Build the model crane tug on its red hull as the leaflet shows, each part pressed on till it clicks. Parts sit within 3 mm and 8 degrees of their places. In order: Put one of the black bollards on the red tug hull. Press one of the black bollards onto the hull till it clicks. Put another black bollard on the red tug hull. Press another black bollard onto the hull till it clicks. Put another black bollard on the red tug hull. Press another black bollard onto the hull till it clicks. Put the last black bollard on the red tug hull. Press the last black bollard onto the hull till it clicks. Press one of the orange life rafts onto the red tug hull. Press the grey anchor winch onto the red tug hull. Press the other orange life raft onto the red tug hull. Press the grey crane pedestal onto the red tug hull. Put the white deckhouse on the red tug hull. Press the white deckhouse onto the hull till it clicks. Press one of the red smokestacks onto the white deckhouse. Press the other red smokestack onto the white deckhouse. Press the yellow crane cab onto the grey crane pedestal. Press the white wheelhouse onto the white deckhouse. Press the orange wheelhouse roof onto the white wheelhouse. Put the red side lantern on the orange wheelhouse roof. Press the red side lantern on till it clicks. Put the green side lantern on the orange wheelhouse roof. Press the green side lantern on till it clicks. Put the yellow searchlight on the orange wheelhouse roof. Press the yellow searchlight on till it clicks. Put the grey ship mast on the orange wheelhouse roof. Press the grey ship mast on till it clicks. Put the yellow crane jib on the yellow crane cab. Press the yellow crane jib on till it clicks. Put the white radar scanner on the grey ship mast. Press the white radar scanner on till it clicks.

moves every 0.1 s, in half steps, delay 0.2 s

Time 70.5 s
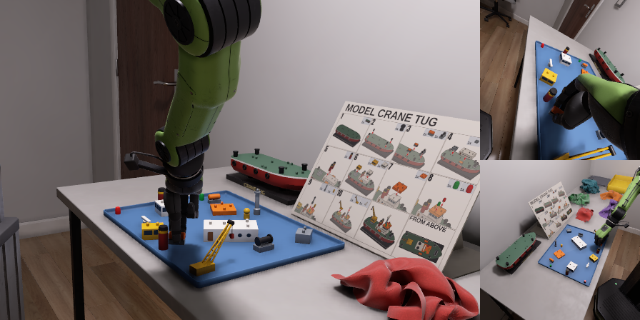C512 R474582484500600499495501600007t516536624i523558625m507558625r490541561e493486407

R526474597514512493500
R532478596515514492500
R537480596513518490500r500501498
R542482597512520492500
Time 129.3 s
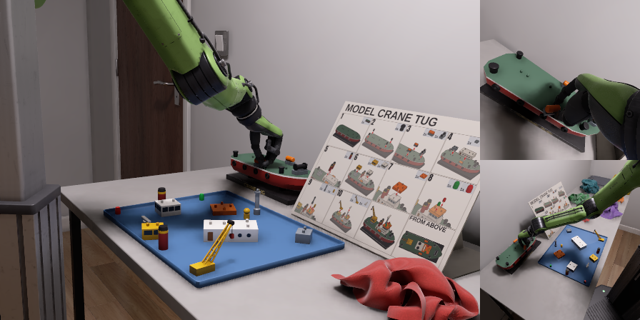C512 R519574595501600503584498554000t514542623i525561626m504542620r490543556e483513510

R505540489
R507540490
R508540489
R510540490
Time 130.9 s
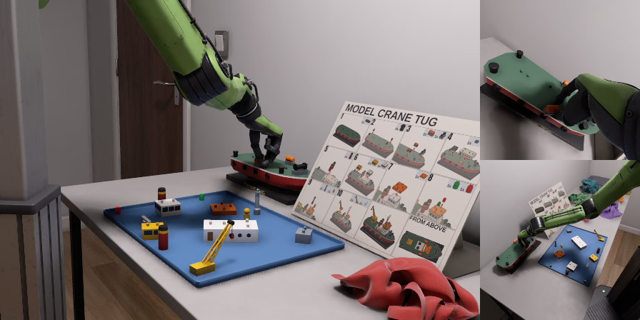C512 R519574596500600500584500554000t514543623i525562627m504543621r490543556e483513510

hold
Rt504520491i497483494
Rt502509497i499493498m501498499
Rt500499500i500501500m500501500
Rt500497500i499502500m499503501
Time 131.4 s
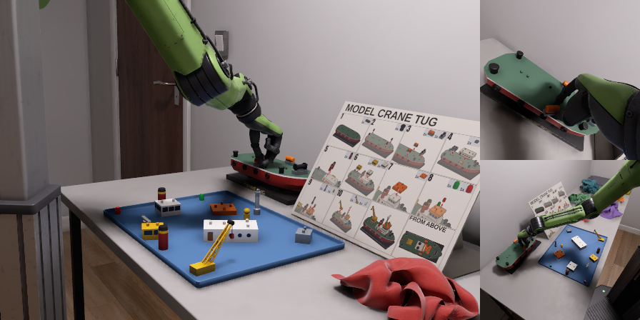C512 R519573596501600500584499554000t514543623i525562627m504543621r490543556e483513510

Rt500496500i499503500m498504501
Rt500495500i499503500m498505501
Rt500489500i499506499m497515503r500499504
Rt500489501i499502499m499519504r500499505
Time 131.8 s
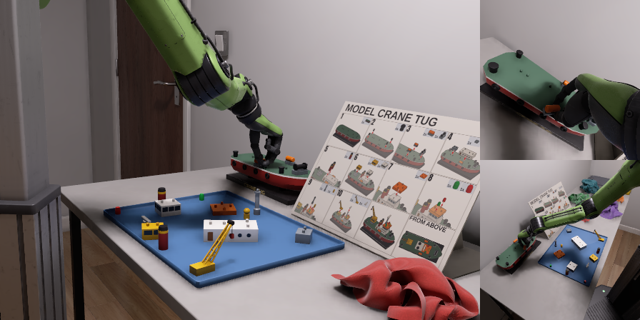C512 R519574595500600500584500554000t515540623i526565627m503544621r490543556e483513510

Rt501493501i499498499m502521505r500499505
Rm505519505r500499505
Rt500500501m504505501r500499505
R500498500m502498500r500499504
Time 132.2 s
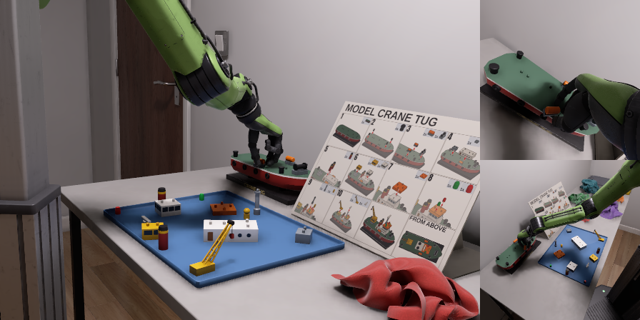C512 R519574596500600500584499554020t515529624i524568626m502562625r490542561e483513510

R500494503i500499500m500495499
R500494503
hold
hold
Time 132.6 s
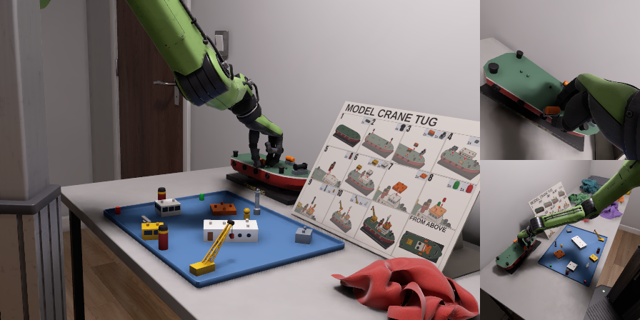C512 R519574596501600500584499554021t515529625i524565626m506565626r490540566e483513510

Rt500504500i500497500m500498500
Rt500506500i500494500m500495500
Rt500506500
Rt500506500i500494500m500495500
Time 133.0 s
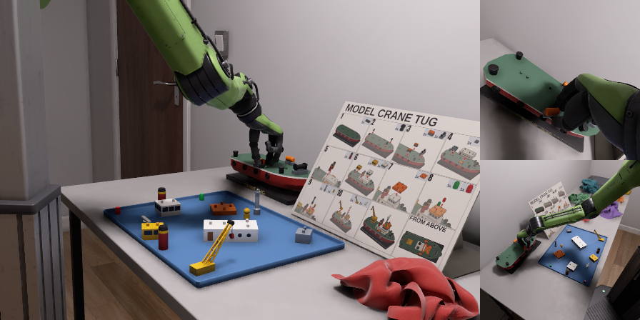C512 R519573596501600500584499554017t515531625i524563626m506563625r490540566e483513510

Rt500506500i500499500m500495500
Rt500501499m500495500
Rm500495500
Rm500495500
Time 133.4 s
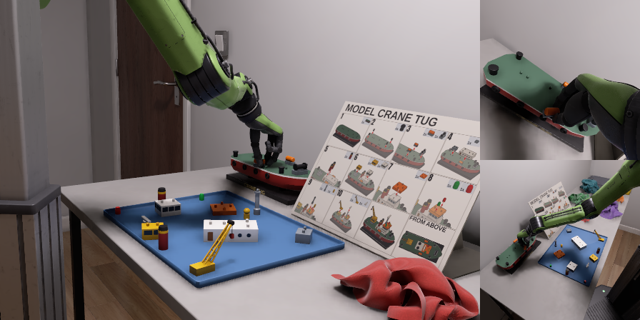C512 R519573596501600500584499554008t515536626i524560626m506557625r490540566e483513510

Rt501507498i499496499m500499499
Rt502518495i498491497m500496497r500500498
Rt503527490i497486495m499492494r500500497
Rt504528487i497483493m499490494
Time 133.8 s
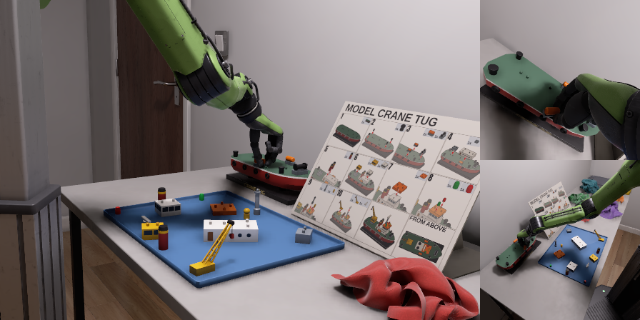C512 R520573596501600500584499554005t515536624i524560626m506553625r490540566e483513510

Rt505526488r500500497
Rt506524489i496482493r500500497
hold
Ri495482493r500500497
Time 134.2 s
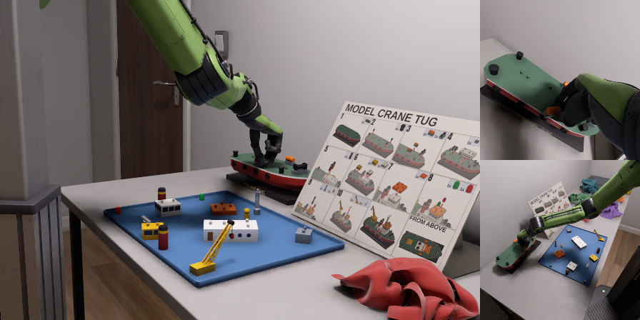C512 R519573596501600500584499554000t513541623i525560626m506549622r490540562e483513510

hold
hold
R503496500i497481492r500501498
R503488500498502499500
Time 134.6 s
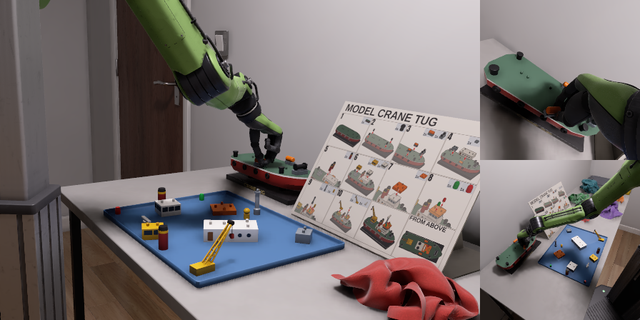C512 R519573596501600500584499554000t513541623i523560626m506549622r490540559e483513510

R500482500
R500478500500500497500r500501499
R498484499
hold
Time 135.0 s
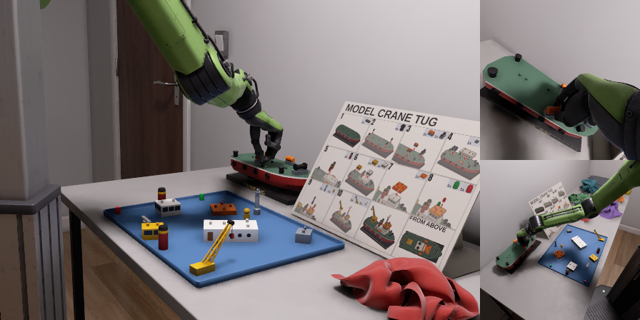C512 R519571596501600500585499553000t513541623i524560626m506548622r490541557e483513510

Rr500501499
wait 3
R500508500
R500518500
R500520500500498503500
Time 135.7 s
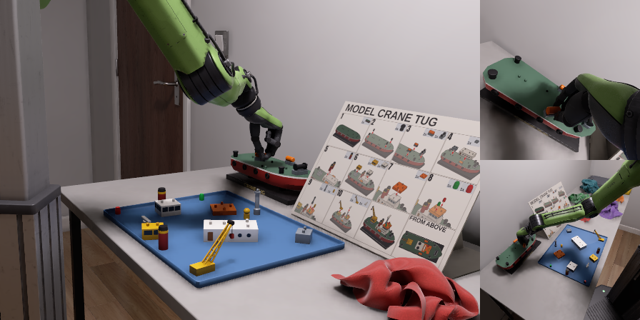C512 R519569596502600500585499553000t513541623i524560626m506548622r490543556e484513510

R500514500
hold
R501504498500500500500t507524490i496480492
hold
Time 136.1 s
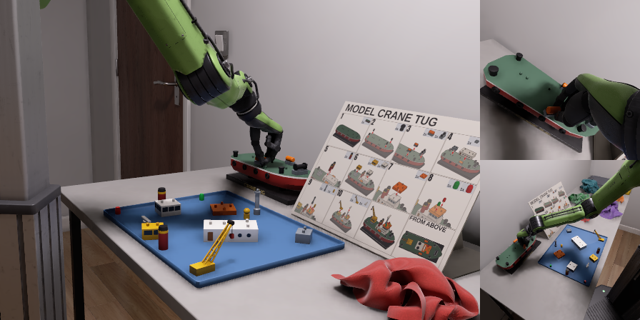C512 R519572596501600500584499554000t513541623i524560626m506548622r490543556e483513510

hold
R502508497
R503516495
R505522493499500502500
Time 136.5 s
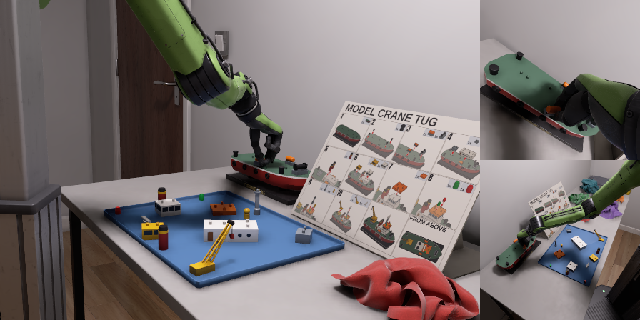C512 R519573596501600500584499554000t514540624i522561626m506548622r490543556e483513510

R506528492
R507534490
R508538489t505527487i499482493m500495498
R510538490
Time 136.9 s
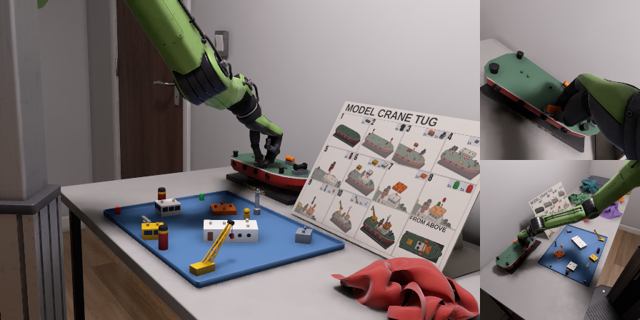C512 R519574596501600501584499554000t514539624i522560626m506547621r490543556e483513511

hold
R505538489
R504534488
R500516493
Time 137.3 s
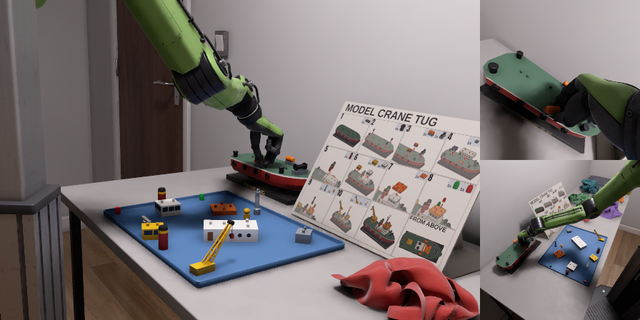C512 R520574596501600502584498555000t514538624i525558626m506546620r490543556e483513511

R498500499
R499498502
R499498502500500500500
hold
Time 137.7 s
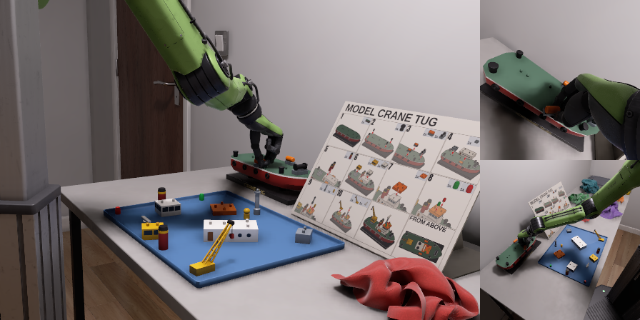C512 R520574596501600500584499554000t514540624i526559626m506547621r490543556e483513510

hold
hold
hold
R501510498
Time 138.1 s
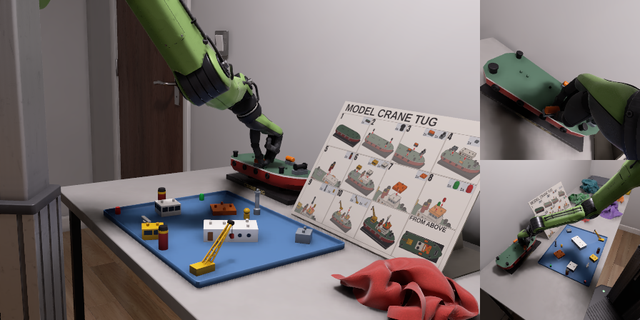C512 R520573596501600500584499554000t514540624i526559626m506547622r490543556e483513510

R502518497
R503524495499500502500
R505530493
R506538492
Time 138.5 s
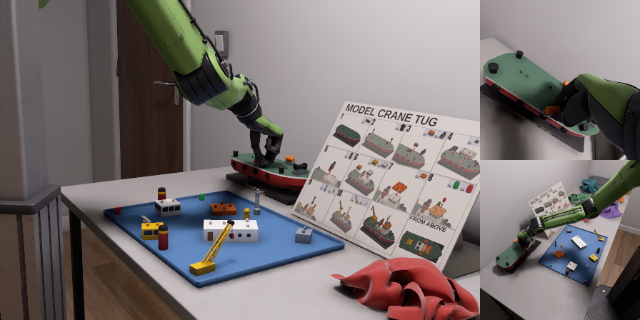C512 R520574596501600501584499554000t514540624i526559626m506547621r490543556e483513510

R508544489498500503500
R508544489
R510544490
R509544491
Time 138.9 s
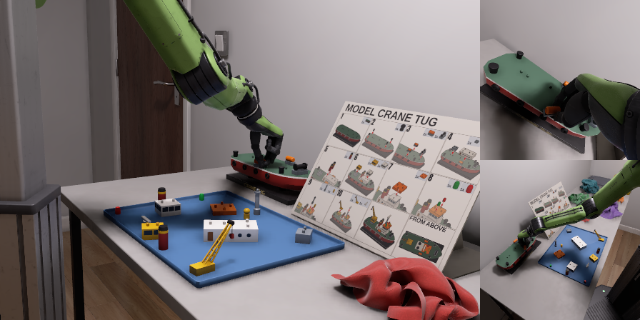C512 R520574596501600502584498555000t514539624i526558626m506546619r490543556e483513511

R506544492
R504544491
hold
R504544488
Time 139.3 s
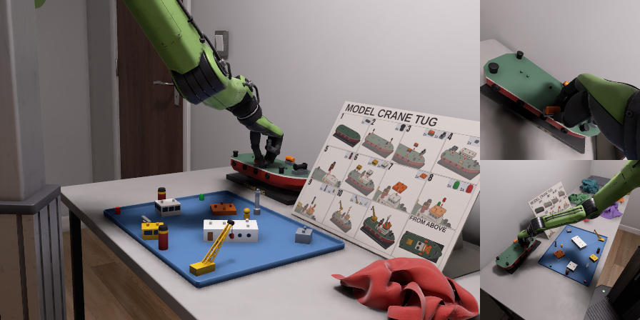C512 R520574596501600502584498555000t514539624i526558626m506546619r490543556e483513511

R505544486
R506544485
hold
R508544486
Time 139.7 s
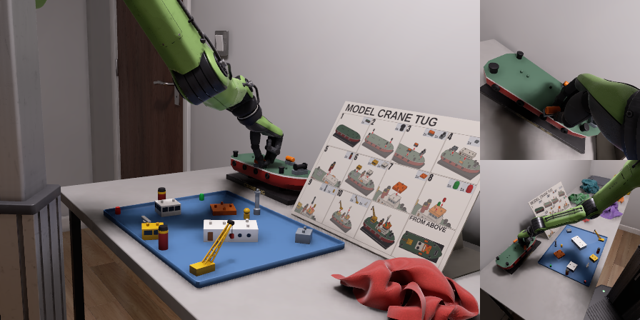C512 R520574596501600502584498555000t514539624i526558626m506546619r490543556e483513511

R509544487
R510544490
R509542491
R503524495495502504500
R500506500
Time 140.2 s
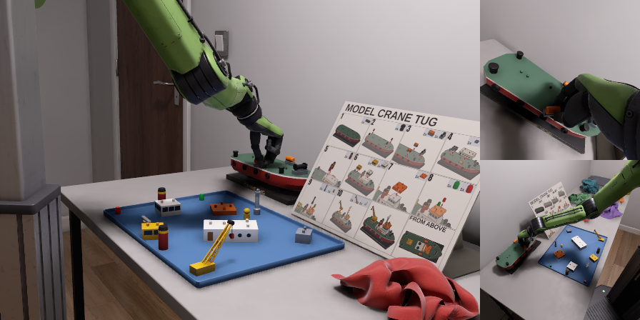C512 R520574596501600502584498555000t514539624i526558626m506546619r490543556e483513511

R499504502496502502500
hold
hold
R500506500
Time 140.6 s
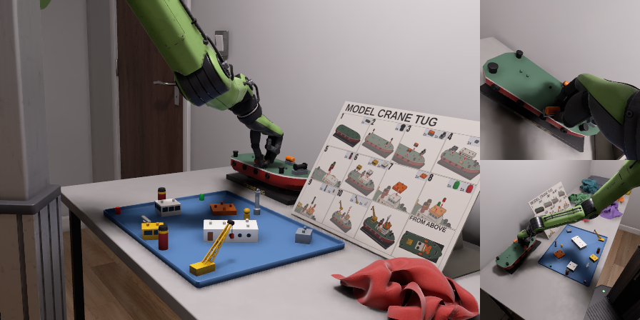C512 R520574596501600500584500554000t514539624i526559626m506546621r490543556e483513510

R502502501
hold
hold
hold
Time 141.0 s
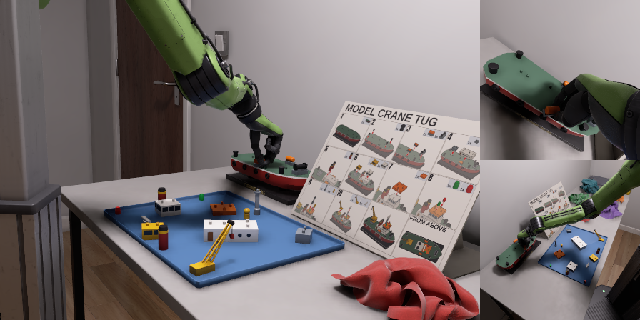C512 R519574596501600500584500554000t514540624i526559626m506547621r490543556e483513511

R500500500
hold
hold
hold
Rt505525489i495484494m499496498
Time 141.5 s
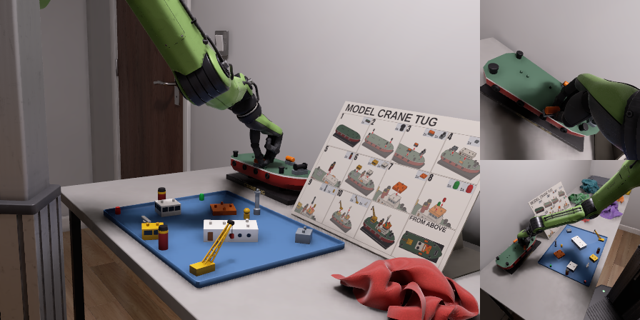C512 R519574596501600500584500554000t514540624i526559626m506547621r490543556e483513510

Rt502511495i497492497m499499499
Rt501498500i501500500m500502500
Rt501496500i501501500m500503501
Rt501496500i500502500m500505501
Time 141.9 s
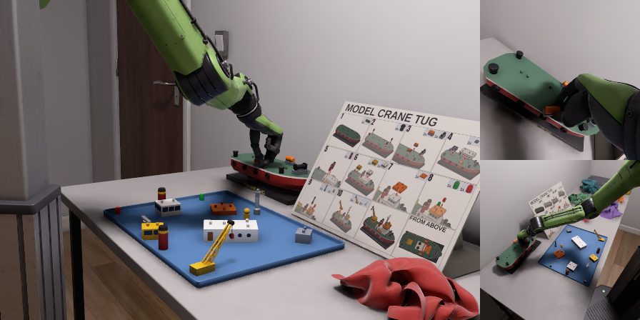C512 R519574596501600500584500554000t514539624i525560626m506547621r490543556e483513510

Rt500496500i500504500m500505501
Rt500492500i499508499m501515502r500499503
Rt500487500i499511499m501525503r500499505
Ri498507499m501526503r500499505
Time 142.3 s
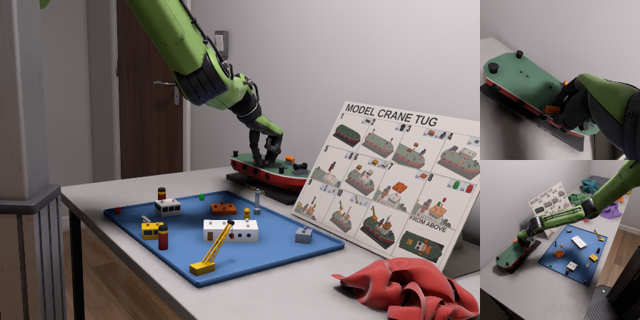C512 R519574596501600500584500554007t514534624i526563626m506551621r490543556e483513510

Rm500512502r500499506
Ri499500500m499500501r500499505
R497500505t500499501m500495501r500499504
R495500511m500497500
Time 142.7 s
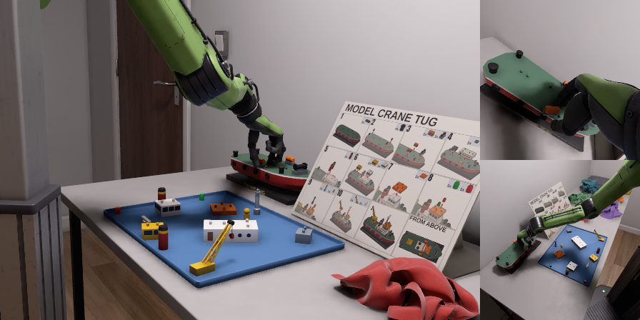C512 R519574596500600500584500554035t515523624i524571625m507575625r490541564e483513510

R491496516
R490492517500498503500
R491494513r500500501
R497498505
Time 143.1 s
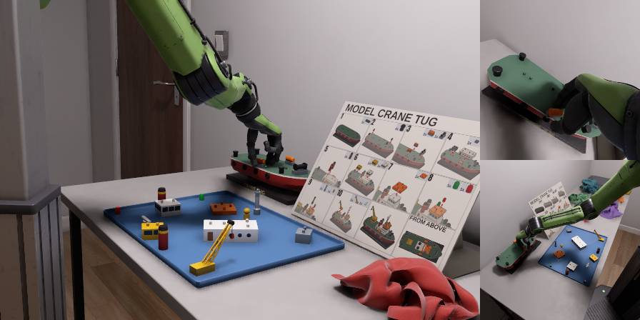C512 R518573598499600500584500554034t514522625i524571625m507572625r490541565e482513512

R500500500500500500500
hold
Rt501502500
Rt501506500i500496500m500495500
R501502498
Rt500505500i500496500
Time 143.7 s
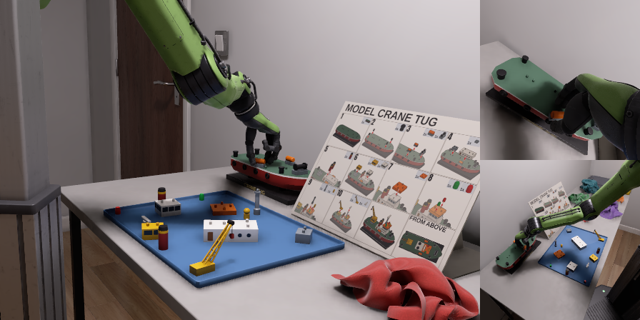C512 R517573599499600500584501555033t515523625i524571625m507571625r490541566e481513514

Rt500505500i500496500m500495500
Rt500505500i500496500m500495500
Rt500504500i500496500m500495500
Rt500505500i500496500m500495500
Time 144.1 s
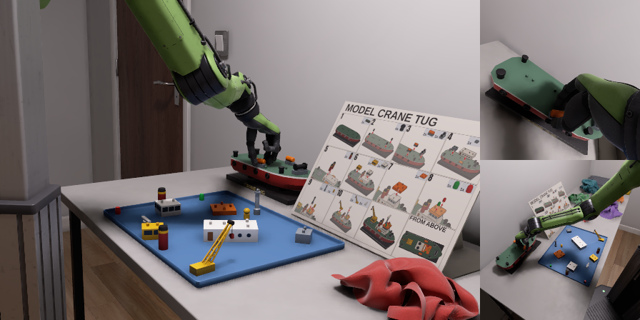C512 R518573599499600500584501555022t515529625i524566625m507566625r490541566e481513513

Rt500505500i500496500m500495500
Rt500505500i500495500m500495500
Rt499500500i499495500m499500500
Rt500505498i499499499m500499499r500500499
